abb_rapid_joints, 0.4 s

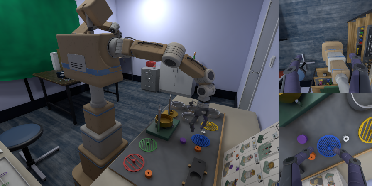R joints 73 91 -116 59 -51 22 94, 138 -723 91, 0 2 -100, 88 -48 -1, 53, tips 0 -41 146, 0 29 147. L joints 128 10 -120 90 -68 37 -103, 411 148 353, 0 0 -100, 0 -100 0, 126, tips 0 75 146, 0 -74 147. Torso joints 606. Base. Camera -599 -846 590, 74 55 -38, 59 -81 0
T_ROB_R: MoveAbsJ [72.9,91.0,-116.4,59.0,-51.0,21.9,93.8], vmax, fine, tool0;
T_ROB_R: g_MoveTo 53.3;
T_ROB_R: Set_thumb [0.0,-40.9,145.9];
T_ROB_R: Set_index [0.0,28.9,146.8];
T_ROB_L: MoveAbsJ [128.1,10.0,-119.7,89.8,-68.0,37.2,-102.8], vmax, fine, tool0;
T_ROB_L: g_MoveTo 126.1;
T_ROB_L: Set_thumb [0.0,74.6,146.0];
T_ROB_L: Set_index [0.0,-74.1,146.5];
Set_torso [605.9];
Set_base [0.0,0.0,0.0];

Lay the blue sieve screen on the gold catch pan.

T_ROB_R: MoveAbsJ [63.2,82.8,-121.3,46.0,-38.8,33.1,99.2], vmax, fine, tool0;
T_ROB_R: g_MoveTo 26.9;
T_ROB_R: Set_thumb [0.0,-21.4,146.0];
T_ROB_R: Set_index [0.0,20.5,146.8];
T_ROB_L: MoveAbsJ [128.2,10.1,-119.6,90.0,-68.1,37.1,-102.7], vmax, fine, tool0;
Set_base [-0.2,0.0,0.0];
